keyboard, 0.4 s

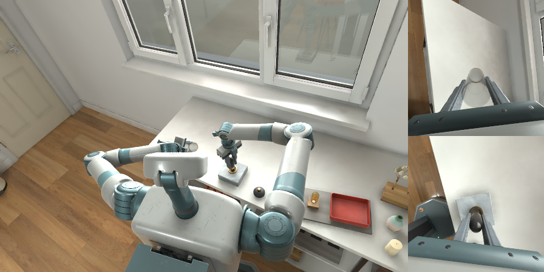R -44 1157 845, 0 100 0, 79 0 62, 31. L -281 1125 967, 20 74 64, 37 -66 65, 58. Camera 1260, -12 73 68, 99 17 0

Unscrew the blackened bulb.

R> e7 z15 L> x8
